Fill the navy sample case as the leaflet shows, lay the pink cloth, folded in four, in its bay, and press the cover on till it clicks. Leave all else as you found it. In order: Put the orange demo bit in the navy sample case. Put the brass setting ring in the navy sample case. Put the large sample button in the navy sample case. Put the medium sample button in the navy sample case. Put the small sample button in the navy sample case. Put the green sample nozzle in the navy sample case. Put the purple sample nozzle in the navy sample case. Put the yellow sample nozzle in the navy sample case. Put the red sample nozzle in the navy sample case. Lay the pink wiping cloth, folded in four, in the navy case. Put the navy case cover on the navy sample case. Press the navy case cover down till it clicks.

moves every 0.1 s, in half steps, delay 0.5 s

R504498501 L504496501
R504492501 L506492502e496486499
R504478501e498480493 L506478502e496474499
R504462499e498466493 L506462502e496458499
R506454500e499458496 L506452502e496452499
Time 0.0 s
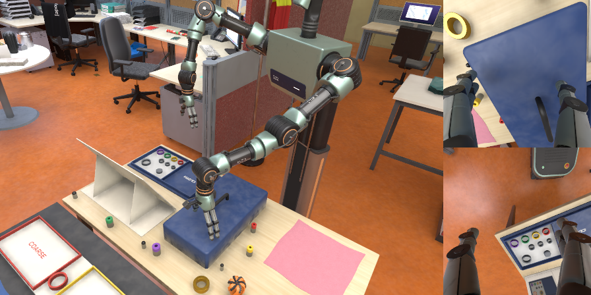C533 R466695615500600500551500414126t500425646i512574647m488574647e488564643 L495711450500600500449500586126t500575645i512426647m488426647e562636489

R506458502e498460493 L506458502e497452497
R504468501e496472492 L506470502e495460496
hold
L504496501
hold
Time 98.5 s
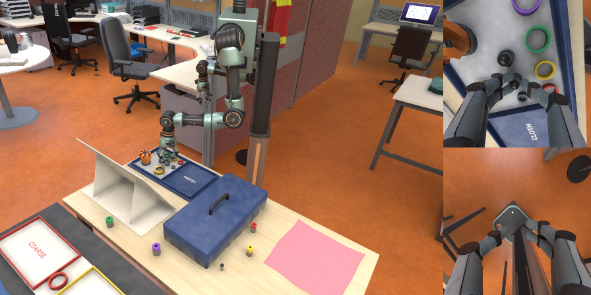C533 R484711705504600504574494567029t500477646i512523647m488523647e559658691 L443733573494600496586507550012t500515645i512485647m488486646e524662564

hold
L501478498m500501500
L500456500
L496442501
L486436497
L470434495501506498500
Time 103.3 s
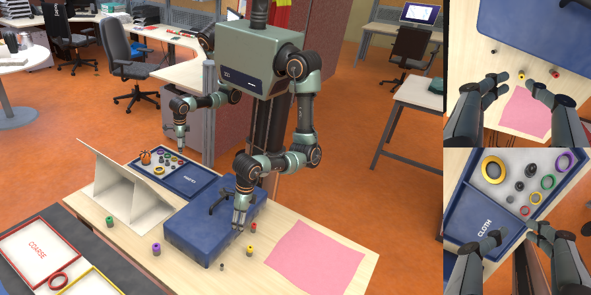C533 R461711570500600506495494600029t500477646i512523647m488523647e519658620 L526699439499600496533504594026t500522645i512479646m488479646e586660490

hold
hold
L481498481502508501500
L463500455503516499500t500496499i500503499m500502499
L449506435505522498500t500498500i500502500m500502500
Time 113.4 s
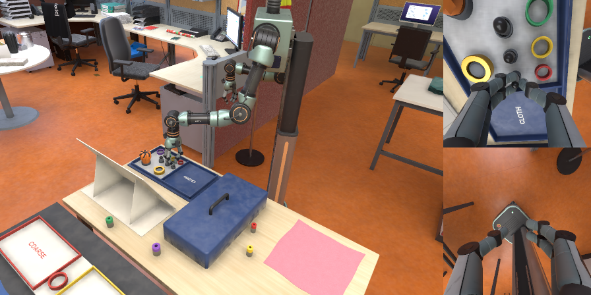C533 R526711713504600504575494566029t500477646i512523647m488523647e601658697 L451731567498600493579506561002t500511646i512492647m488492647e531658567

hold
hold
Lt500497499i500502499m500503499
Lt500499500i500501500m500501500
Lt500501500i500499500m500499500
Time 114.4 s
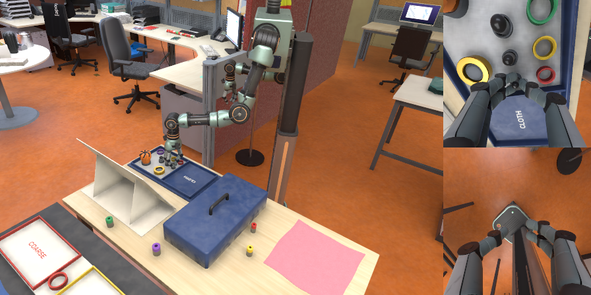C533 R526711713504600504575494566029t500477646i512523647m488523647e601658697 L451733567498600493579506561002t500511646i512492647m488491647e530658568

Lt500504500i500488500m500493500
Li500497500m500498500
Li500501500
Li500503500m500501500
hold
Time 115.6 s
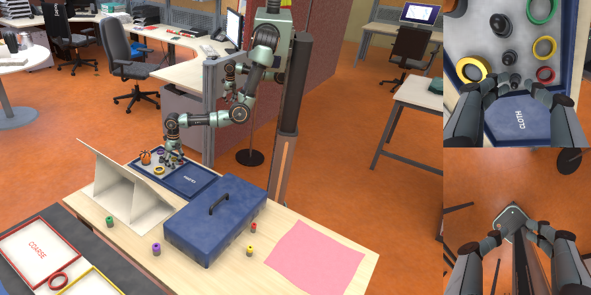C533 R525711713504600503576494565029t500477646i512523647m488523647e600659700 L451733567498600493579506561023t500521646i512480646m488480646e531658567

R427496584499520504500 L503452497
R428498582499520502500 L503464497
R427498584499522502500 L503480499
R427498584499522504500
R427498584501520504500
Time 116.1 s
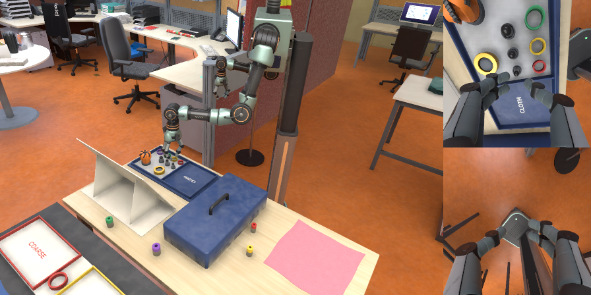C533 R508711733504600502586496552037t500473646i512527647m488527647e583659730 L451718567498600493579506561023t500520646i512480646m488480646e532657563

R430498581501518503500
R439496569501516503500 L503498499
R446496561501516503500
R459498549501512503500
R471498534501508503500
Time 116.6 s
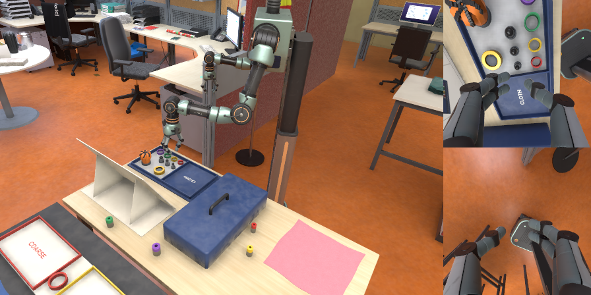C533 R488711756502600500594498534037t500472646i512527647m488527647e563654744 L451712567498600493579506561023t500520646i512480646m488480646e532657562

R485498518
R496498505501502503500
hold
hold
hold
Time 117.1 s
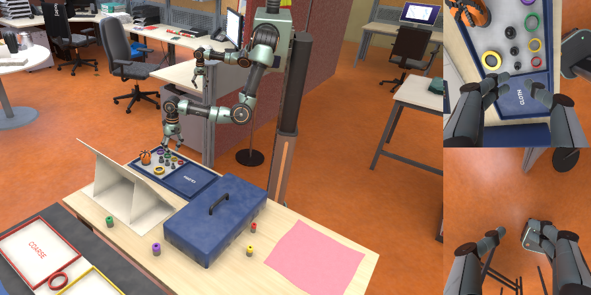C533 R473711772501600499598499521037t500472646i512527647m488527647e549649747 L451712567498600493579506561023t500520646i512480646m488480646e532657562

R503498499
hold
R503498497
hold
hold
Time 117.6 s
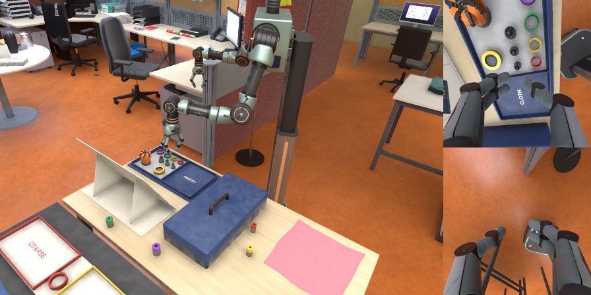C533 R471711774500600500598500519037t500472646i512527647m488527647e546648747 L451712567498600493579506561023t500520646i512480646m488480646e532657562

hold
B500499501
B501497504
B503494508
B504491512
B505487516
B507484520
B509480524
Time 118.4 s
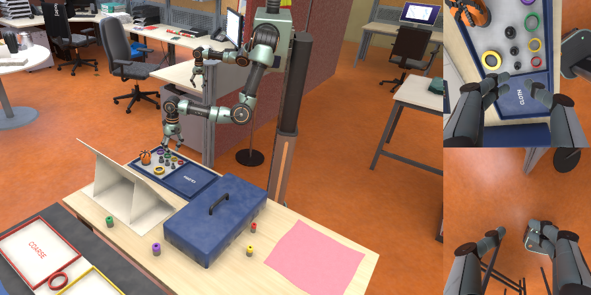C533 R471711774500600500598500519037t500472646i512527647m488527647e546648747 L452712567498600493579506561023t500520646i512480646m488480646e532657562

B510478528
B511474533
B512472537
B513469540
B515466544
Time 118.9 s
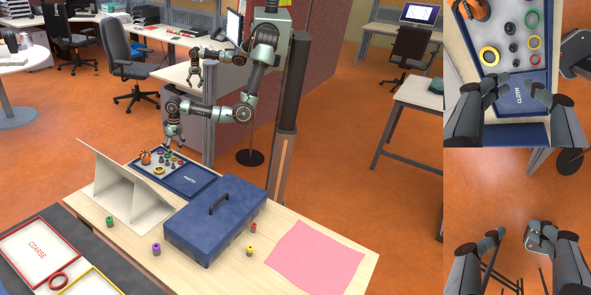C533 R462711774500600500597500525037t500472646i512527647m488527647e537648752 L454712566498600493575506566023t500520646i512480646m488480646e535657567

B517463547
B518461550
B520458554
B521455558
B522453561
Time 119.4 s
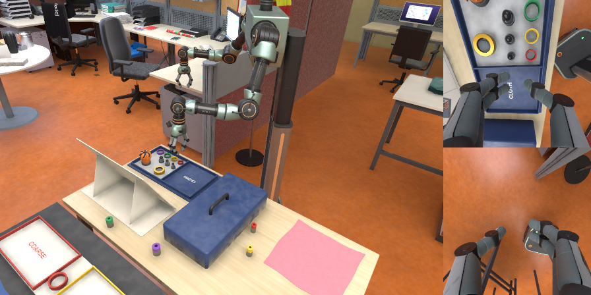C533 R441711773500600500593500538037t500472646i512527647m488527647e517648762 L461712566499600493566506575023t500520646i512480646m488480646e542657578

B523451564
B524448567
B525446570
B526446571
B528443574
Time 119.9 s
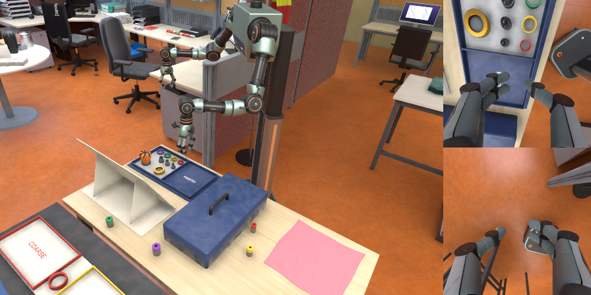C533 R410711766500600500583500555037t500472646i512527647m488527647e486648770 L471712567501600493550506587023t500520646i512480646m488480646e548657595

B528442576
B530439580
B530439579
B531436583
B531437583
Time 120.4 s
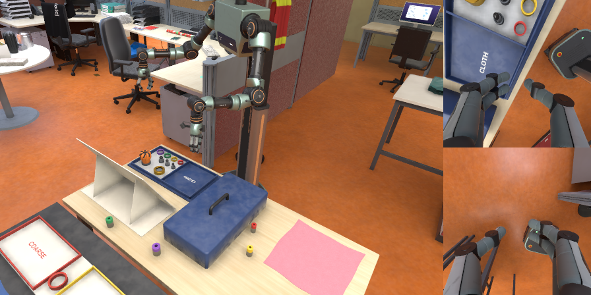C533 R373711748500600500566500575037t500472646i512527647m488527647e445648772 L483712572503600493526506596023t500520646i512480646m488480646e550657618

B532436584
B533433587
B533433588
B534433589
B533434587
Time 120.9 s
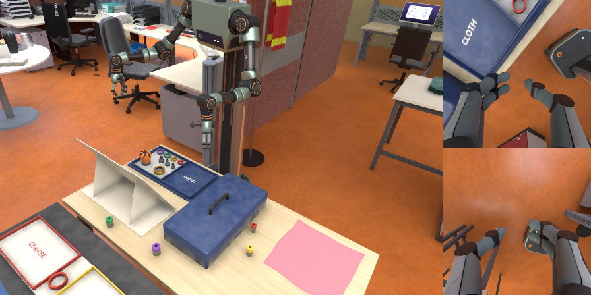C533 R338711717500600500541500591037t500472646i512527647m488527647e399648760 L495712580504600494496506600023t500520646i512480646m488480646e545657645

B534432589
B534432589
B533434587
B533433587
B533432589
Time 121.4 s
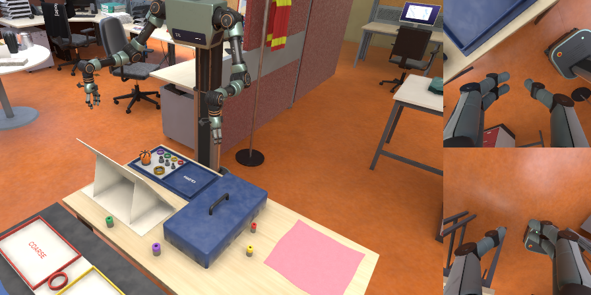C533 R312711672500600500510500600037t500472646i512527647m488527647e356648732 L505712593506600496464506593023t500520646i512480646m488480646e531657671

B532434586
B532435586
B533434587
B532436585
B532436583
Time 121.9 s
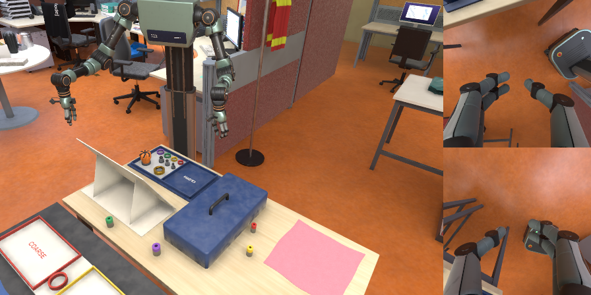C533 R302711620500600500476500597037t500472646i512527647m488527647e323648691 L510712609507600498436506576023t500520646i512480646m488480646e509657691

B531438581
B530439580
B528441577
B528442576
B527443574
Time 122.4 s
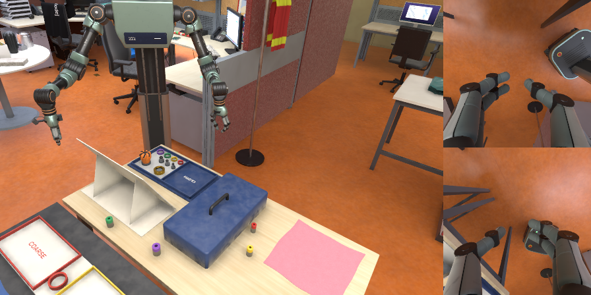C533 R309711570500600500447500585037t500472646i512527647m488527647e307648645 L509712625507600501415506552023t500520646i512480646m488480646e483657703

B526445571
B524449566
B524451564
B523451564
B522454560
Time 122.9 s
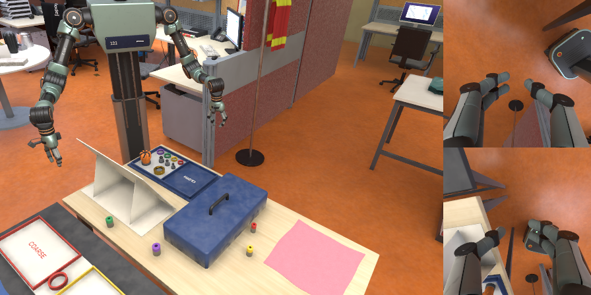C533 R329711528500600500425500566037t500472646i512527647m488527647e305648600 L505712639507600502403506525023t500520646i512480646m488480646e458657706

B520458555
B519459553
B517461550
B515465545
B514468542
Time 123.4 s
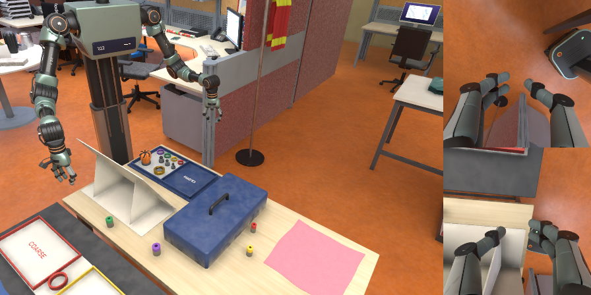C533 R354711498500600500411500546037t500472646i512527647m488527647e313648563 L498712649506600504400506501023t500520646i512480646m488480646e437657702

B513471538
B512474533
B510476530
B508480526
R497496503500500500500 B507482522
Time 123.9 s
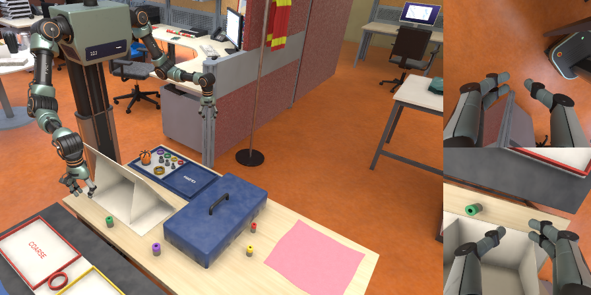C533 R378712481500600500404500528037t500472646i512527647m488527647e325648538 L491712655505600505402506482023t500520646i512480646m488480646e421657697

R497496503 B506486518
B505489514
B503493509
B502496505
hold
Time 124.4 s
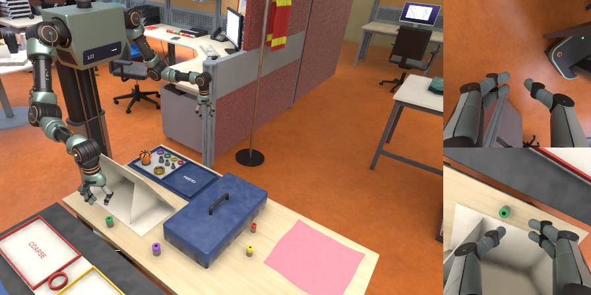C533 R394712472500600500401500517037t500472646i512527647m488527647e334648523 L487712658504600506404506471023t500520646i512480646m488480646e413657692

hold
hold
hold
hold
R498530499500494500500
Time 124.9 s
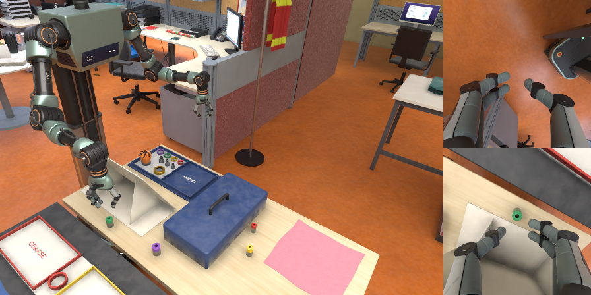C533 R400711469500600500401500513037t500472646i512527647m488527647e338648519 L485712659504600506406506467023t500520646i512480646m488480646e411657690

R498560499500488500500
R497574501500486500500
R497572501498488499500
R496556499498490499500
R496542501500492500500
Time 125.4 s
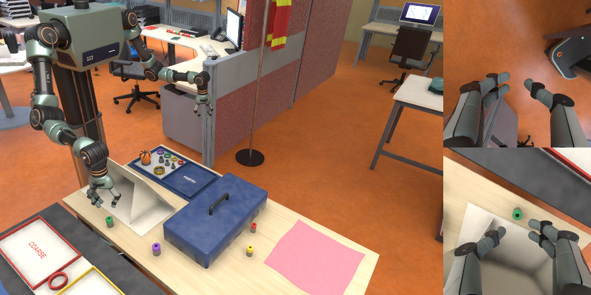C533 R400712469500600500401500513037t500472646i512527647m488527647e338648520 L485712659504600506406506467023t500520646i512480646m488480646e411657690

R498520499498496499500
R499506502498498499500
hold
hold
R497496501
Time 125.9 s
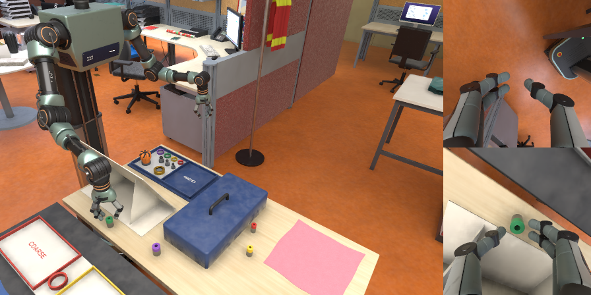C533 R399730469500600501400500502037t500472646i512527647m488527647e345648522 L485712659504600506406506467023t500520646i512480646m488480646e411657690

hold
hold
hold
Rt500505500i500494500m500494500
hold
Rt500505500m500494500
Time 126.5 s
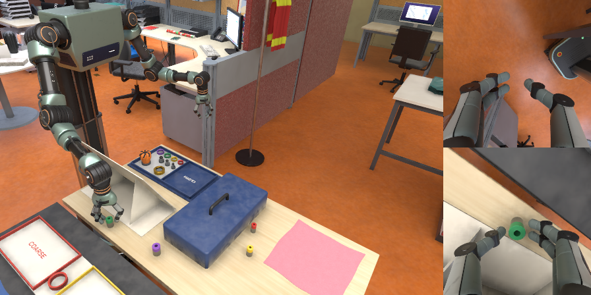C533 R400732469500600500400500500037t500472646i512527647m488527647e345648522 L485712660504600506406506467023t500520646i512480646m488480646e411657690

Rt500505500i500494500m500494500
Rt500505500i500494500m500494500
Rt500502500i500494500m500494500
Rt500499500i500494500m500494500
Rt500504499i500497499m500497499
Rt500510497i500495498m500495498
Rt500515494i500492496m500492496
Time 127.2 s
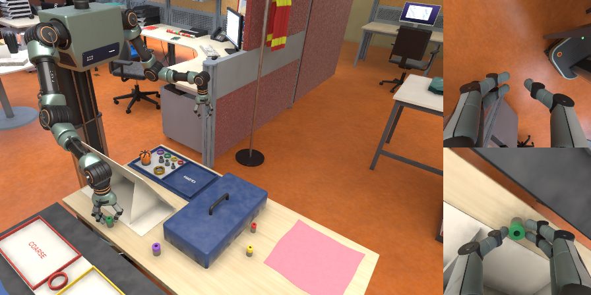C533 R399732469500600500400500500024t500478646i512520647m488519647e345648522 L485712659504600506406506467023t500520646i512480646m488480646e411657690

Rt500515494i500491496m500491496
Ri500490496m500489496
Ri500489496
hold
R497494501
